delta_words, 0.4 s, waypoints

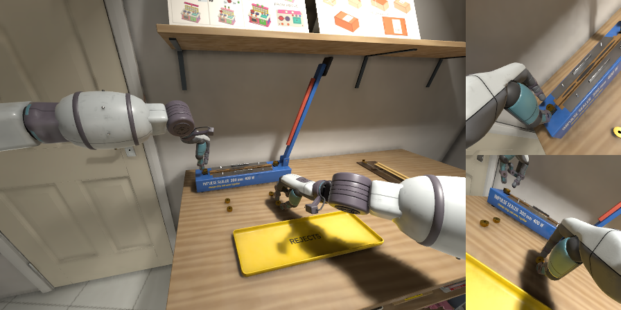R 184 419 459, -20 94 28, -33 -33 88, 5, tips 21 40 153, 24 75 155, 9 56 78. L -127 328 592, 1 100 1, -13 1 -99, 14, tips 21 -34 153, 23 -82 155, 9 -54 93. Base. Head 14 26. Camera 453, 0 44 90, 100 0 0

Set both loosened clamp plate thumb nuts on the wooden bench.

R left 2 down 2 away 2 tipnear 5 cw 10 tipleft 11 close 5t501510497i501489497m500500500 L right 0t500500500i500500500m500500500 B500500500
